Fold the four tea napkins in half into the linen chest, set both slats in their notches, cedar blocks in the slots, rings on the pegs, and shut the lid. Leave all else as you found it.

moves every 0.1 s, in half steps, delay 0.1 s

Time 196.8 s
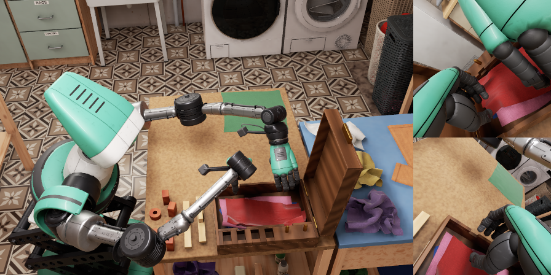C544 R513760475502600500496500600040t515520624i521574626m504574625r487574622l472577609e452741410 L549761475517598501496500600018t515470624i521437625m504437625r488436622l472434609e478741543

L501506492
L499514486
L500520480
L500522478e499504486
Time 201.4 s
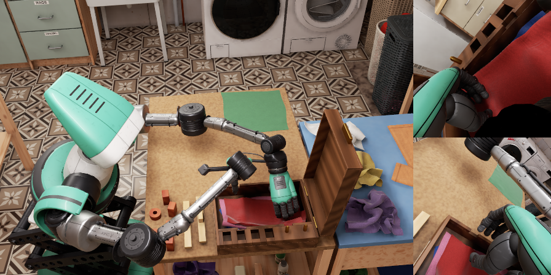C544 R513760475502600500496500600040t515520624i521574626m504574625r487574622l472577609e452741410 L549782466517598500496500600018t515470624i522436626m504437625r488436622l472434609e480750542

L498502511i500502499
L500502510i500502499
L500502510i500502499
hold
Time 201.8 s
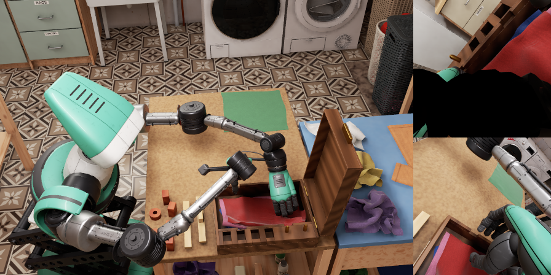C544 R513760475502600500496500600040t515520624i521574626m504574625r487574622l472577609e452741410 L549782467517598500496500600018t515470624i521437625m504437625r488436622l472434609e480751544

L499502506
hold
hold
hold
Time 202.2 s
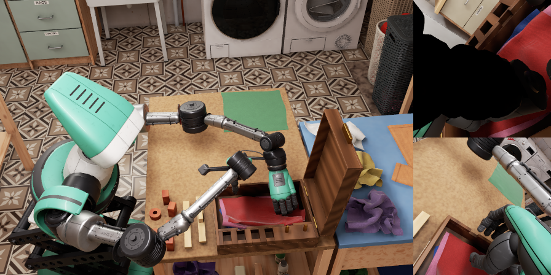C544 R513760475502600500496500600040t515520624i521574626m504574625r487574622l472577609e452741410 L549782468517598500496500600017t515470624i521438626m504437625r488436622l472434609e480751545

Li500500501
Lt499500500
hold
Rt500495500i500505500m500505500r500505500l500505500 L500496502t500506500i501493500m500494500r500494500l500495500
R502500498 L500486502t500511500i501486499m500489500r500491500l500489500
Ri500504500 L500476502t500512500i500482499m500488500r500490500l501489500
R499498496 L498466502t500508500i500490500r500492500l500492500
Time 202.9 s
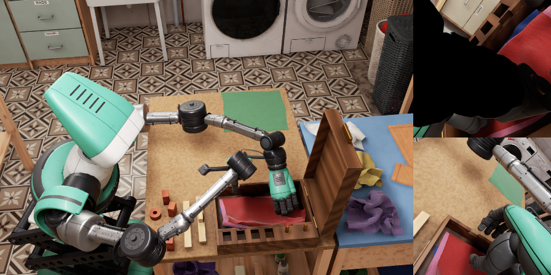C544 R514760475502600500496500600048t515516624i521578626m504579625r487579622l472581609e452741410 L549781469517599501496500600034t515477624i522428625m504429625r488429622l472426609e480750544

R497498494 L499464508i500498500l500497500e496476499
R499498494e495496495 L501464514i500502500
R501500494e495492497 L502464520
R501500494e497496496 L502462524
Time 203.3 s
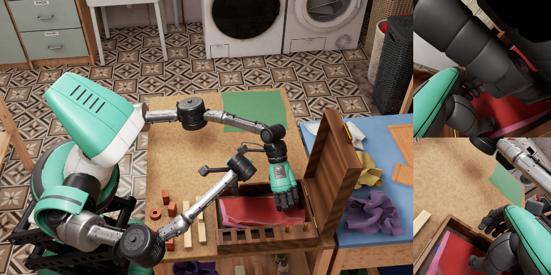C544 R514760474502600500496500600049t515515624i521579626m504579625r487579622l472581609e452741409 L549774470517598501496500600045t515483624i521422625m504423626r488423622l472421609e480746544

R499500494 L503464526
R499502494 L503468526
R499496494 L502464524
L500468522
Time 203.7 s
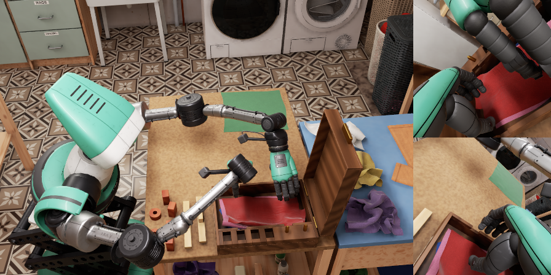C544 R514760472502600500496500600049t515515624i521579626m504579625r487579622l472581609e451741408 L550766476517598501496500600045t515483624i521423625m504423626r488423622l472421609e479742546

R499498496 L501474518
R501500496 L503478516
L500484512
R500500498
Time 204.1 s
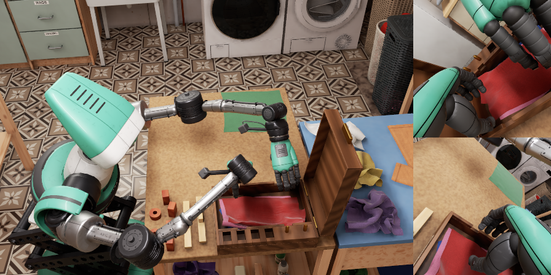C544 R514760472502600500496500600049t515515624i521579626m504579625r487579622l472581609e451741408 L551761480517598501496500600045t515483624i521423625m504423626r488423622l472421609e479740546

hold
hold
hold
hold
R501506494t500506500i500494500m500494500r501494500l500495500
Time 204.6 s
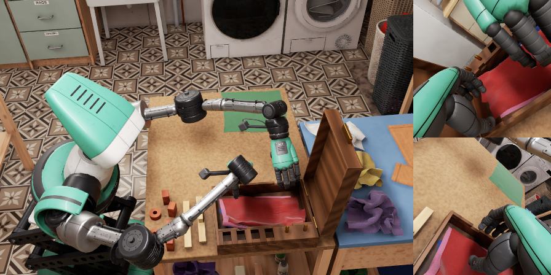C544 R514760471502600500496500600049t515515624i521579626m504579625r487579622l472581609e451741408 L551760480517598501496500600045t515483624i521423625m504423626r488423622l472421609e479740546

R504514487t500512500i500489500m500489500r501489500l500489500
R507522480t500512500i500487500m500488500r500488500l500488500
R508524478500500502500t500502500i500498500m500499500r500494500l500494500
R510526478t501511498i500493498m500497499r500496500l500495500
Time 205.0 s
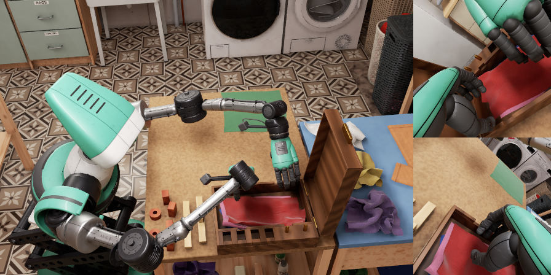C544 R515763468501600500496500600027t515526624i521567626m504568625r488568622l472570609e451742407 L550760480517598501496500600045t515483624i521423625m504423626r488423622l472421609e479740546

R512528475t500502500i500497500m500496500
R510532476t500502500i500497500m500495500r500498500
R510534478500500502500t500502500i500499500m500499500
R509538484t501515496i500492498m500497499
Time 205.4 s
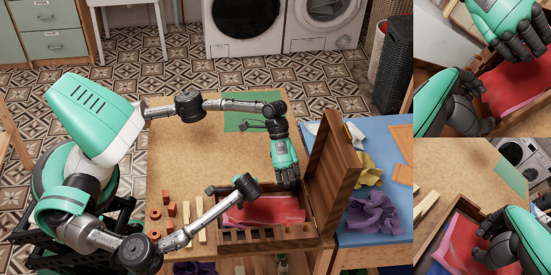C544 R517770463501600500496500600020t515529624i521564625m504565625r488565622l472567609e450746405 L551760480517598501496500600045t515483624i521423625m504423626r488423622l472421609e479740546

R506540491t500501500i500499500m500499500
R504538497t501505498i500496499m500497499e495512493
R500534500t499492502i500505501m500501500
R498528500i500504501m500501501
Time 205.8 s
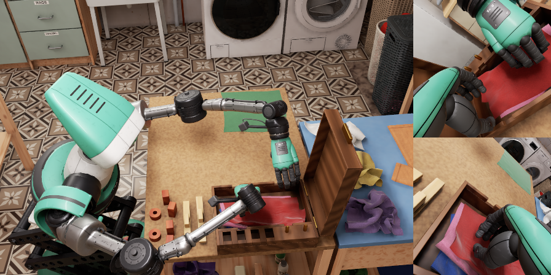C544 R518779462500600500496500600011t516536622i521560624m504563624r488565622l472567609e450750404 L551760480518598501496500600045t515483624i521423625m504423626r488423622l472421609e478739546

R498526498
R500514500t500497501
R500504500
hold
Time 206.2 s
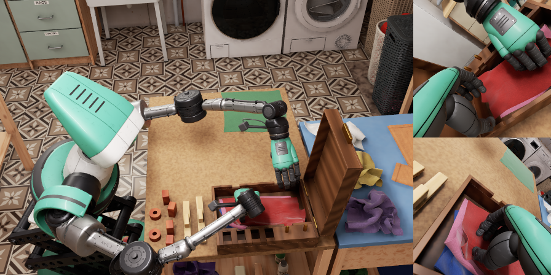C544 R518783462500600500496500600020t515530624i521564625m504565626r488565622l472567609e450752403 L551760480517598501496500600045t515483624i521423625m504423626r488423622l472421609e478740546

hold
hold
R500502500
R500502500
R500502500
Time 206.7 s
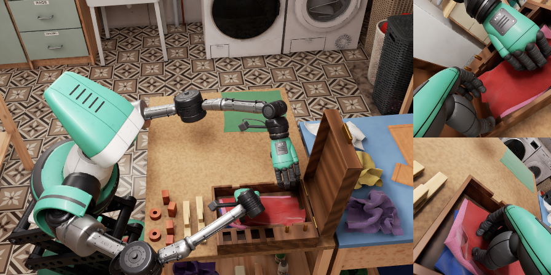C544 R518783462500600500496500600020t515529624i521564625m504565626r488565622l472567609e450752403 L551760480517598501496500600045t515483624i521423625m504423626r488423622l472421609e478740546

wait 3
R500502500
hold
R500504500
hold
Rm501500500
hold
hold
R498502498t501500501
R496502499
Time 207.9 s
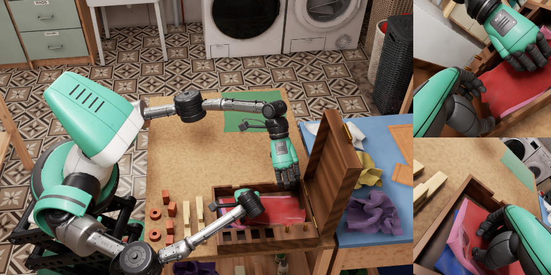C544 R518783462500600500496500600020t515529624i521564625m505564625r488565622l472567609e450752403 L550760480517598501496500600045t515483624i521423625m504423626r488423622l472421609e478740546

R494502499m499501500
R492502499t501499500
R492502499
R492502499
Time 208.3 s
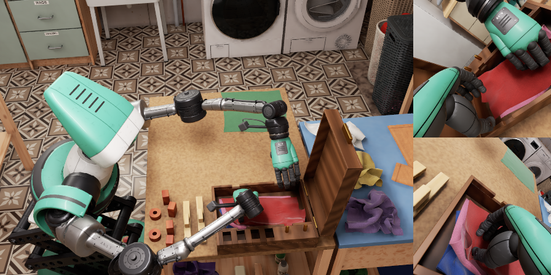C544 R517783462500600500496500600020t515530625i521564625m504564625r488565622l472567609e449752402 L550760480517598501496500600045t515483624i521423625m504423626r488423622l472421609e478740546

R492502499
R492502499
R490502500t501499500i501501500
R490502500
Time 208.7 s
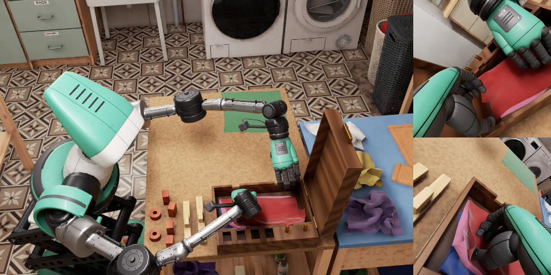C544 R516783462500600500496500600020t515529625i521564625m504565625r488565622l472567609e449753401 L550760480517598501496500600045t515483624i521423625m504423626r488423622l472421609e478740546

R490502500500500500500
R492502499
R492502499i500501500
R492502499
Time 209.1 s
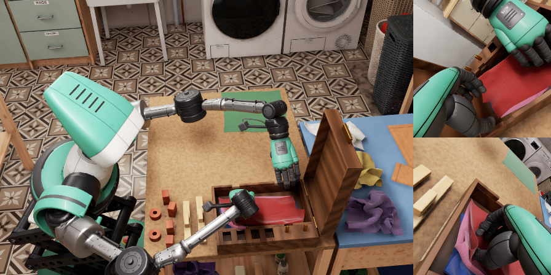C544 R514783462500600500496500600020t515529624i521564625m504565625r488565622l472567609e447753399 L550760480517598501496500600045t515483624i521423625m504423626r488423622l472421609e478740546

R492502499t502499500
R494502499m501500501
Ri500501501
R496502501
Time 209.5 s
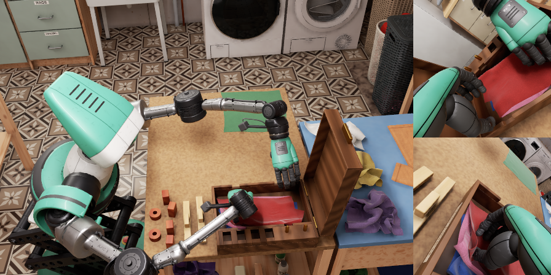C544 R514783461501600500496500600020t515529624i521564625m505564626r488565622l472567609e447753399 L550760480517598501496500600045t515483624i521423625m504423626r488423622l472421609e478740546

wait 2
Ri500502500m499500500
R498500498 L500498502
R498490498 L500498510
R498480500i500502501m500501500 L500496520
R498472502i500501500 L499494529
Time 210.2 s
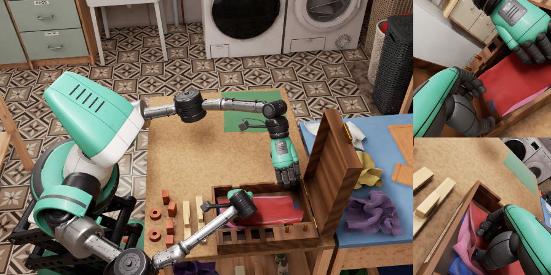C544 R513783461500600500496500600020t516529624i521565625m504564625r488565622l472567609e447753398 L551760481517598501496500600045t515483624i521423625m504423626r488423622l472421609e478740547

R498470502t499500500i500499500e501480504 L499494531
R498470500 L499496529
R500474500 L498496525
R500484500 L499496516
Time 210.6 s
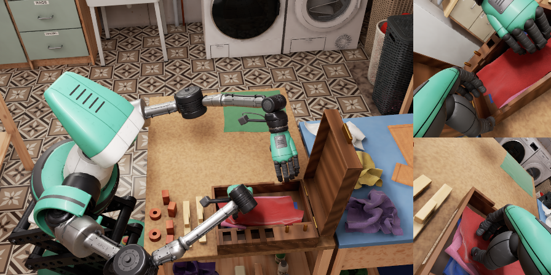C544 R513776461500600500496500600021t515529624i521565626m504565625r488565622l472567609e447749400 L551759488518598501496500600045t515483624i521423625m504423626r488423622l472421609e479740554

hold
L500500500
hold
hold
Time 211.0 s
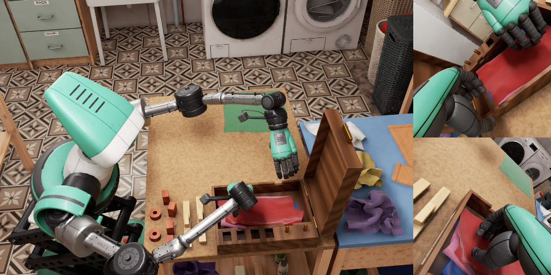C544 R513775462500600500496500600021t515529624i521565626m504565625r488565622l472567609e447749400 L551759489517598501496500600045t515483624i521423625m504423626r488423622l472421609e479740554

R498498500
R502490500500504500500t500495500i500506500m500505500r500506500l500506500 L499500504
R510476500500508500500t500489500i500511500m500511500r500510500l501511500 L499498508
R514462501500512500500t500484500i500515500m500514500r500511500l500515500 L500498512
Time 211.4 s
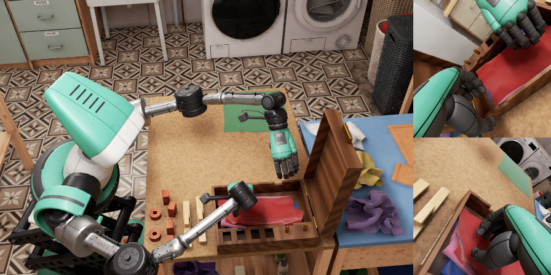C544 R514773461500600500499500600031t515524624i521570626m504570626r488570622l472572610e448748400 L551759490517598501496500600045t515483624i521423625m504423626r488423622l472421609e479740555

R517454503500516500500t500483500i500517500m500515500r500513500l500517500 L499498514
R519456503500520500500t500482500i500517500m500517500r500515501l500516498 L499500516
R520466500500522500500t500482500i500517500m500518500r500517500l500514496 L499498518
R522478500500522498500t500483499i500517499m500519499r500518499l501509496 L499498518
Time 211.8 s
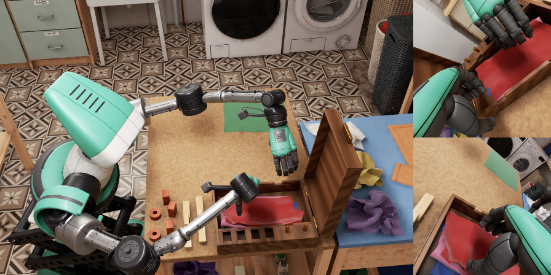C544 R518765462500600500510500599069t515505625i521590626m504588626r488586622l472592608e448745403 L551759493518598501496500600045t515483624i521423625m504423626r488423622l472421609e479741557

R525486502500524498500t500486498i500513498m500515499r500515499l500511495 L497498519
R523488502500526500500l500507496e499484504 L498498521
R525488502500530500500r500506500l499507497e496482503 L498498523
R527488501500530500500t500499500 L498498523
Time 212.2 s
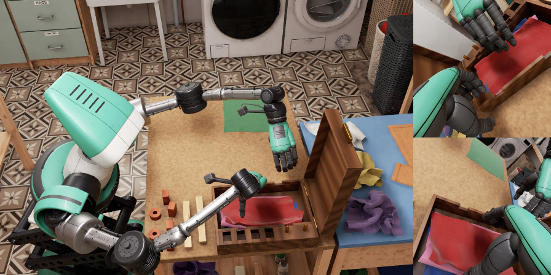C544 R523762462500600500528500596096t515488623i521605624m504606625r487604622l473601604e449742404 L551759497518598501496500600045t515483624i521423625m504423626r488423622l472421609e479741560

R527490501500530500500r500502500 L498498525
R525492502500532498500 L500498524
R523496502500532498500 L498498525
R521498502500532500500l500499501 L498498525
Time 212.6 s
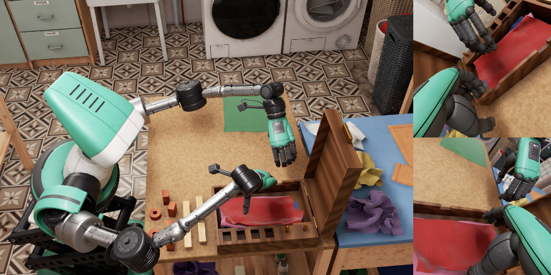C544 R529760462500600500552500585096t515488623i521606624m504606625r487607622l472604602e448739405 L550758503518598501496500600045t515483624i521423625m504423626r488423622l472421609e478742565

R521500504500532500500 L499500527
R521500504500532500500l500500501 L499500527e495496519
R521500504500534500500 L499498527
R521500502500534500500e497482507 L499496527
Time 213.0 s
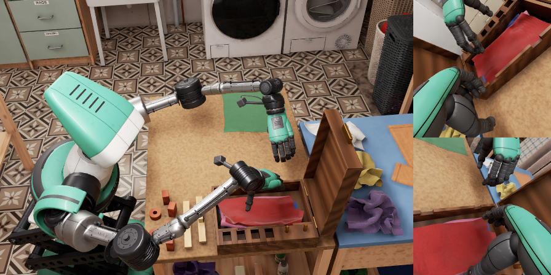C544 R534760463499600500571501570096t515488623i521606624m504606625r487607622l472603603e448737406 L550758508518598501496500600045t515483624i521423625m504423626r488423622l472421609e477742569

R521502502498532498500 L498498525
R521500502498532498500 L498498525
R519500505500532500500 L498498525
R519500503500530500500 L498498525
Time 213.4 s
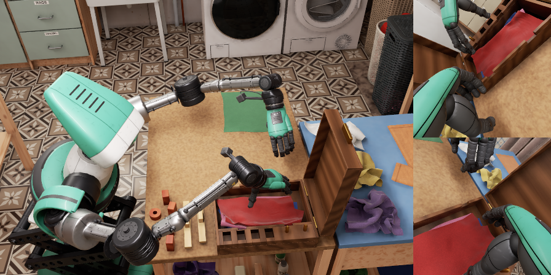C544 R538761463499600499584501554096t515488623i521606624m504606625r487607622l472603603e448734408 L550758513517598501496500600045t515483624i521423625m504423626r488423622l472421609e476742571

R519502503500530500500 L498498523
R519500503500528500500 L498498523
R519502503500528500500 L498498521
R519506503498526500500 L500500520
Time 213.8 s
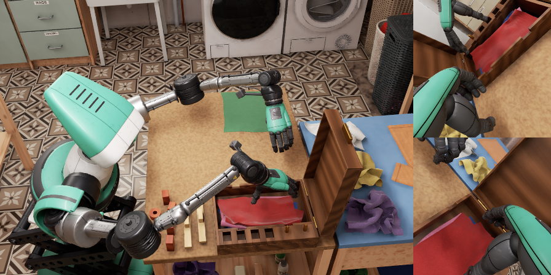C544 R542761464498600500594502535096t515488623i521606624m504606625r487607622l472603603e450732412 L550758518518598501496500600045t515483624i521423625m504423626r488423622l472421609e476743574

R521512502498524500500e509490527 L500500520
R523516504500522500500 L499498518
R521514502500522500500 L499498516
R519514503500520502500 L499500514
